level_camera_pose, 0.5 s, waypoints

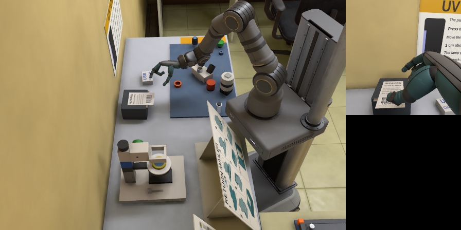R -93 1056 1091, -52 60 -61, -85 -32 41, 35, tips 13 6 104, 13 72 106, 5 36 63. Base. Camera 1225, -2 76 64, 100 3 0
R477764523448560439415468541035t500500500i500500500m500500500 B500500500

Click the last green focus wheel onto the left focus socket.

R501771569440565453427479565035m500500499
